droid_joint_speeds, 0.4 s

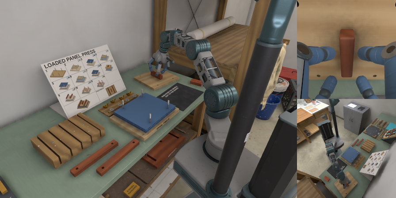R joints 38 -27 47 53 -13 64 -52, 763 -171 71, 29 4 -96, 57 80 21, 56, tips 0 -37 158, 38 0 157, 0 37 157, -37 0 158. Torso joints 545. Base. Camera -270 623 666, 69 -49 -54, -56 -82 2

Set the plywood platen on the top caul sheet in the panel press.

[0.04, -0.07, 0.05, 0.14, 0.08, -0.18, -0.06, 0.80, 0.000, 0.034, 0.000, -0.031, 0.000, -0.002, 0.000, -0.030, -0.002, 0.031, 0.000, 0.000, 0.000, 0.000, 0.000, 0.000]
